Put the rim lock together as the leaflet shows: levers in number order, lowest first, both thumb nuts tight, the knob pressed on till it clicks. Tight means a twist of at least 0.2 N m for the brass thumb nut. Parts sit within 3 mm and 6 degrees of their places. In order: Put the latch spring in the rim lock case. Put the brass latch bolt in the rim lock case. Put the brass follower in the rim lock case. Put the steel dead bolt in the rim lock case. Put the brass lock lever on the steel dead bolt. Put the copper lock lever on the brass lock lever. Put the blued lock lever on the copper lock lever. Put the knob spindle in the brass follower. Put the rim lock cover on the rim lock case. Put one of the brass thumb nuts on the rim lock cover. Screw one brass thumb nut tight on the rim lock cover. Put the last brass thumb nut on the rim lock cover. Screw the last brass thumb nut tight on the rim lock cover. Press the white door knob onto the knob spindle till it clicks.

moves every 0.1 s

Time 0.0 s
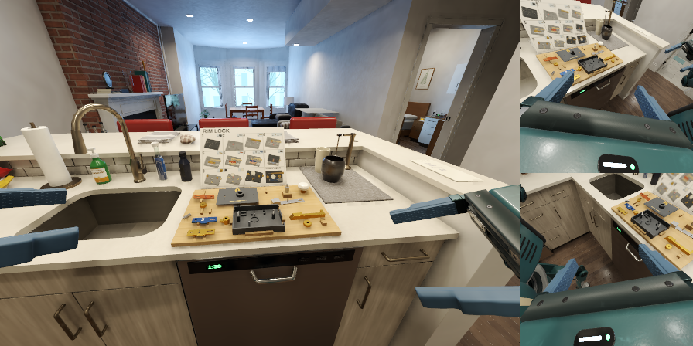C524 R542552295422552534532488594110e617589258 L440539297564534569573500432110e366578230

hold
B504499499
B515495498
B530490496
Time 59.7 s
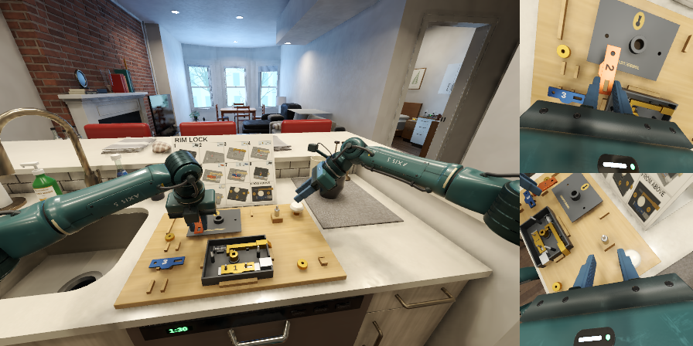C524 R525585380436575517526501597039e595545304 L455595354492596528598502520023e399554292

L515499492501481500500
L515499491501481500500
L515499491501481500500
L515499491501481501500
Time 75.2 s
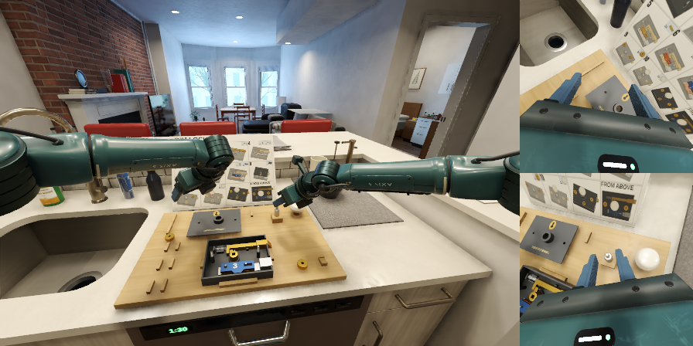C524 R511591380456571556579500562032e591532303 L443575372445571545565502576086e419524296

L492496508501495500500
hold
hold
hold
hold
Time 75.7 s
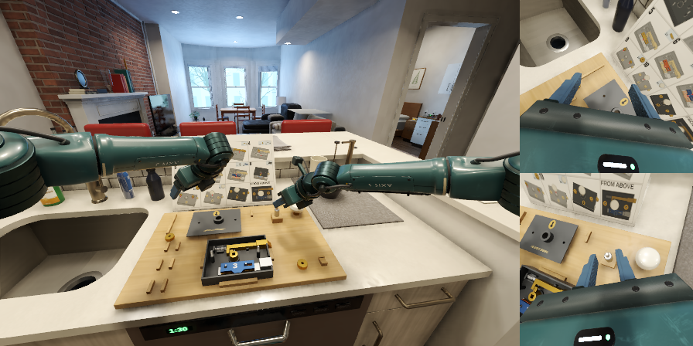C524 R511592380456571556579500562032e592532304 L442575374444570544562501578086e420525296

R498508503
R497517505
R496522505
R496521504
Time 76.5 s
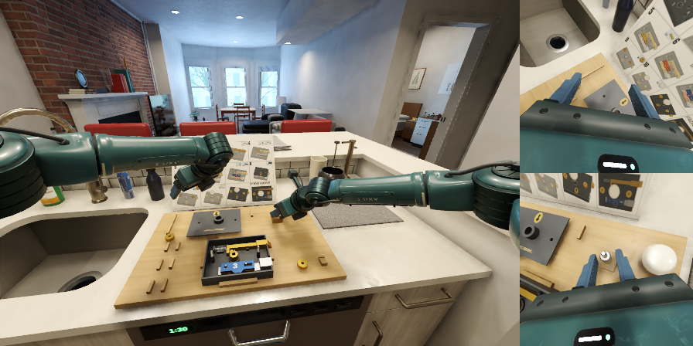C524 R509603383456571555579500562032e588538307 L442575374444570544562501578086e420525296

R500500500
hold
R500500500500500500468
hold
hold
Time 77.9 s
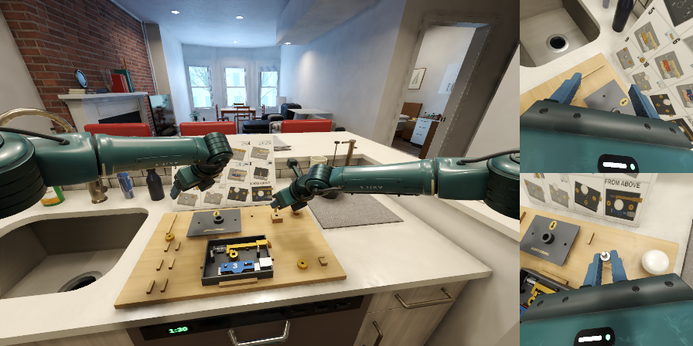C524 R507592380456571556579500562017e589532305 L442575374444570544562501578086e420525296

R472490464e495488499
R467495459e492492502
R467496459e490492503
R468497458e486494505
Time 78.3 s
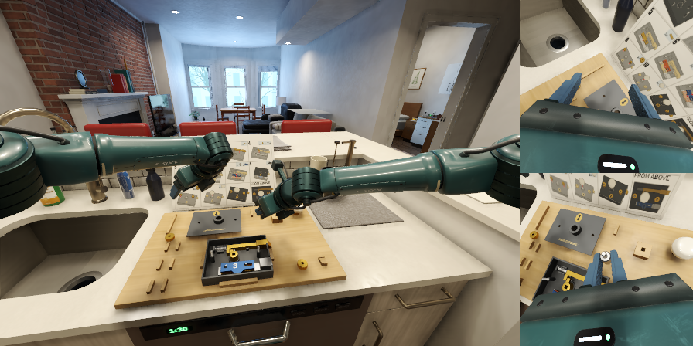C524 R494589363457571556579500562017e585528306 L442574374444570544562501578086e420525296

R467497458e483494506
R467497459500499501500e479495507
R470500462e478497507
R478508471
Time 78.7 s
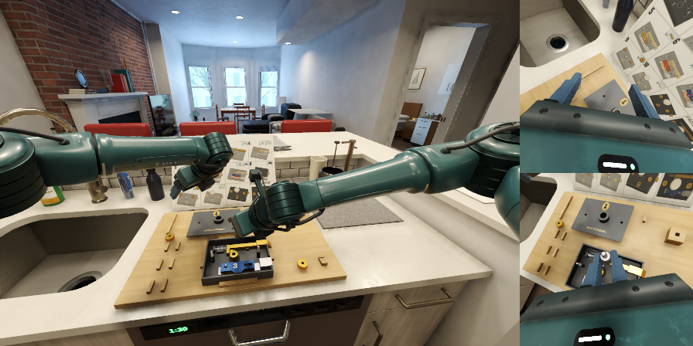C524 R481588345456571555578500562017e577526309 L442574374444570544562501578086e420525296

R487516483
R494516493
R499512498
R500508500
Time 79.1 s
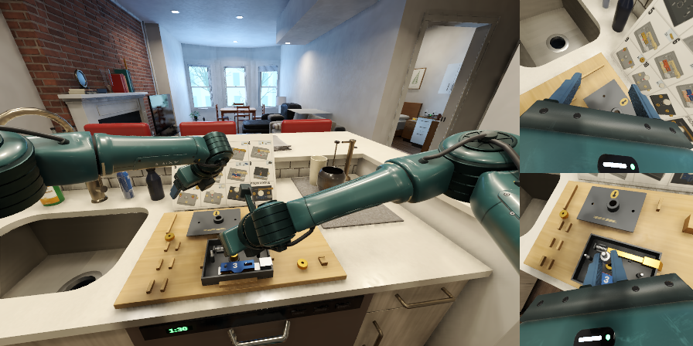C524 R477594340456571555578500562017e573529311 L442574374444570544562501578086e420525296

R500504500
R500502500
hold
hold
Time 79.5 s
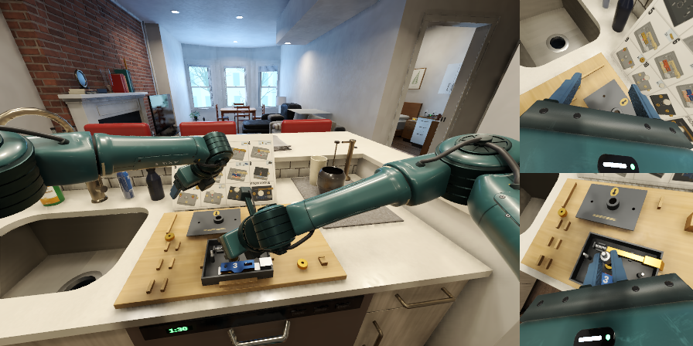C524 R477595340456571555578501562017e572530311 L442574374444570544562501578086e420525296

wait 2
R501503499
R502507498
R502509498500500499500
R501508500e497500501
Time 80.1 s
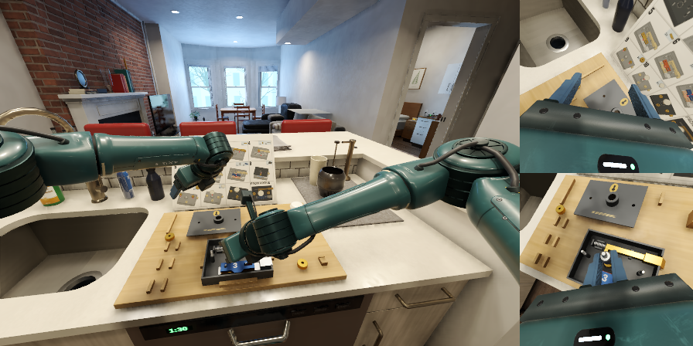C524 R478598340456571555578500562017e573532312 L442574374444570544562501578086e420525296

R500508500
R500508500
R500508500
R500507500
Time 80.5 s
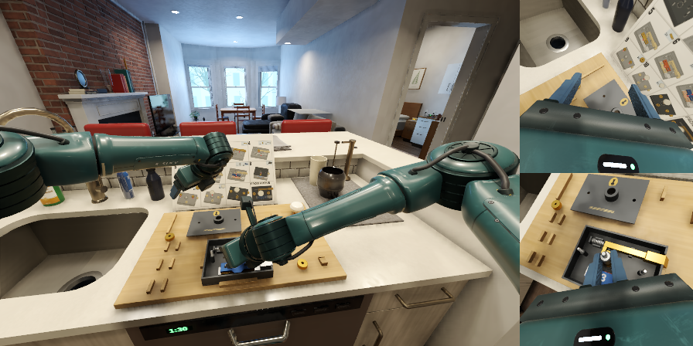C524 R478601340456571555578500562017e572534312 L442574374444570544562501578086e420525296

R500504500
hold
hold
hold
R500501500500500500524 L500500500500500500462
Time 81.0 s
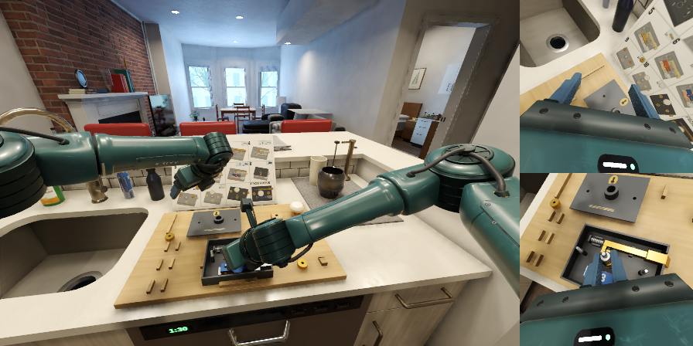C524 R478602340456571555578500562017e572534313 L442574374444570544562501578086e420525296

hold
hold
hold
hold
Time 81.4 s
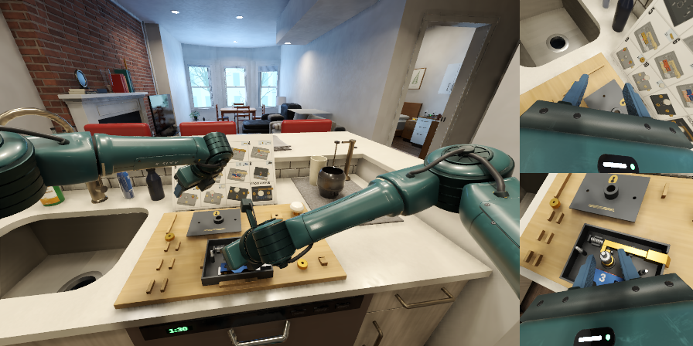C524 R478603340456571555578500562041e572535313 L442574374444570544562501578058e420525296

hold
hold
hold
R500498500
R500488500
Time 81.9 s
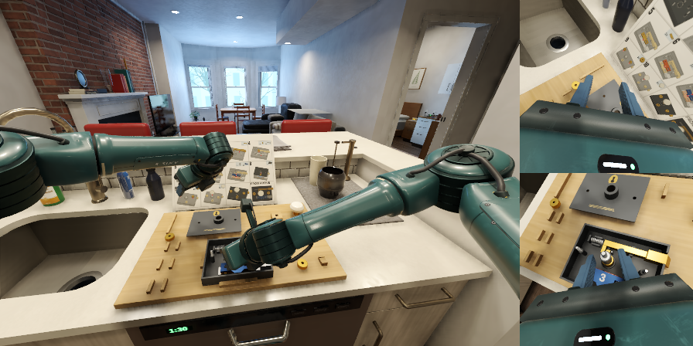C524 R478602340456571555578500562041e572534313 L442574374444570544562501578048e420525296

R500477500
R501470500e505478493
R506469499499499499500e509476490
R521477499498494496500e523479485
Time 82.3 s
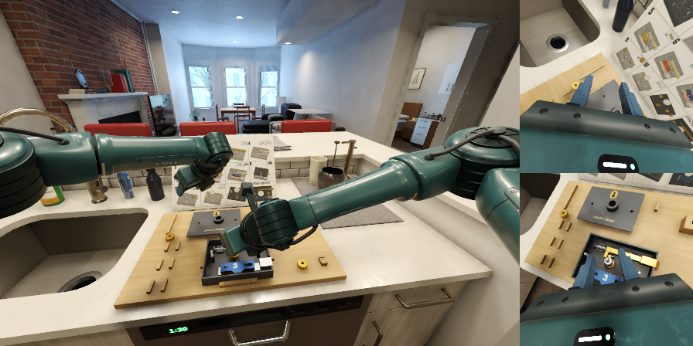C524 R479591340456571555578500563041e574526310 L442575374444570544562501578048e420525296

R537487500497490492500e537482479 L502501500
R548496500496488490500e542489476 L509507501
R552502499495486489500e543497475 L517514502
R553505499495485489500e541502474 L525522503
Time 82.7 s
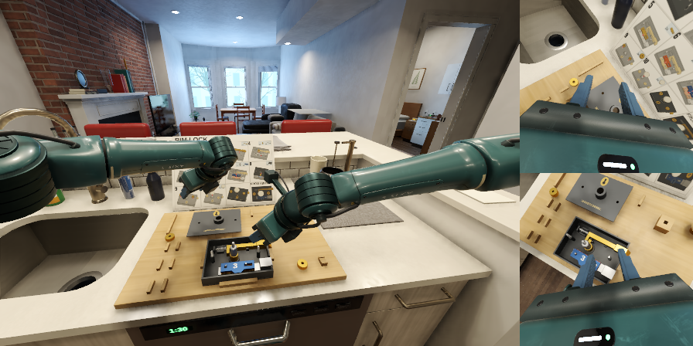C524 R498588340458580543565494576041e592522300 L446578374444570544562501578048e424527298

R554505499495486489500e537506474 L532527504
R555505499495486488500 L535529504
R554505498495486488500 L533528504
R553504499496486489500 L524524503
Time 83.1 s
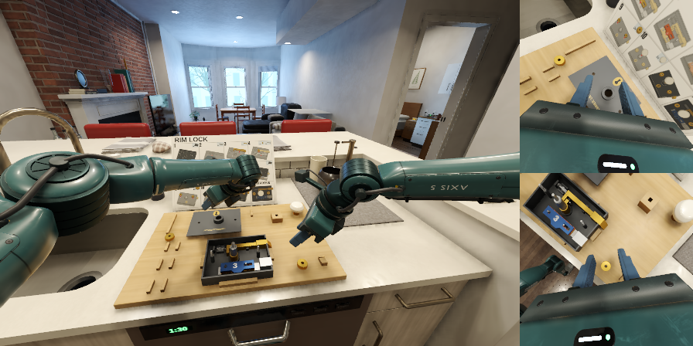C524 R521589339464589529546490588041e607526289 L460589375444570544562501578048e437535301

R550504499496487489500 L515519502
R540503499496490491500 L507514501
R528502500497493493500e507502492 L502510500
R514501501499496496500e502497496 L500506500
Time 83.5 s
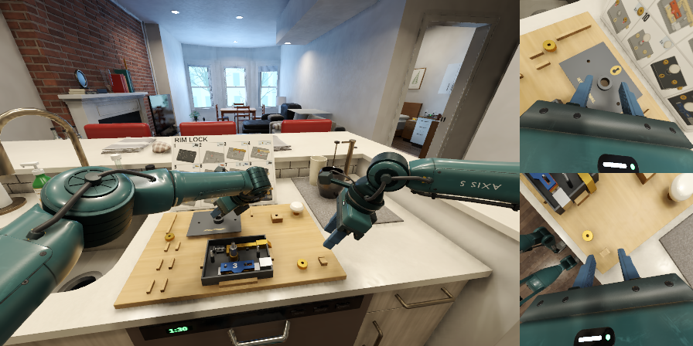C524 R539591339471594519531490595041e614530282 L464596376444570544562501578048e441539302

R504501500e500499499 L500504500
hold
hold
hold
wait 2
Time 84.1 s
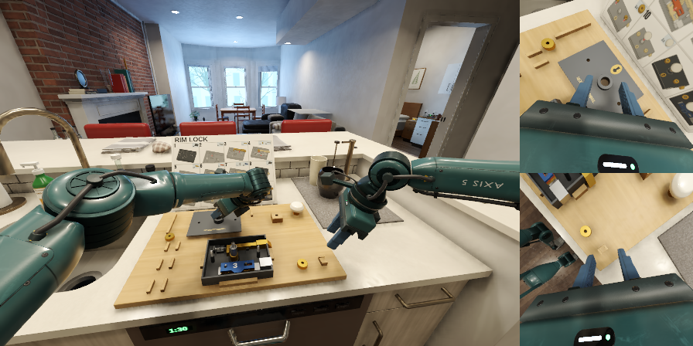C524 R540591339472594519529490595041e614529282 L465597376444570544563501578048e441540302

L495509503
L491518507
L491520507
L495516504500500501500
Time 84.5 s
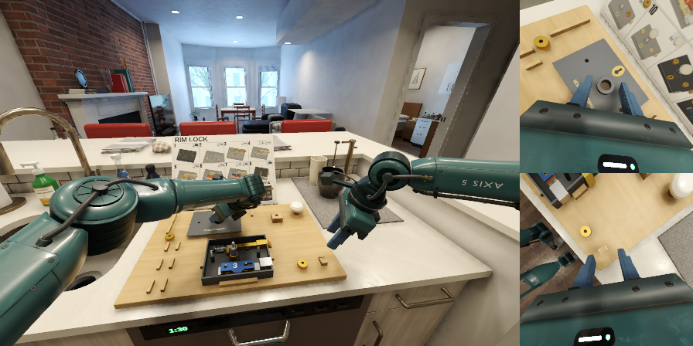C524 R540591339472594519529490595041e614529281 L462603378444571544562501578048e441544302

L498509501
hold
hold
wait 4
L499500500500500500460
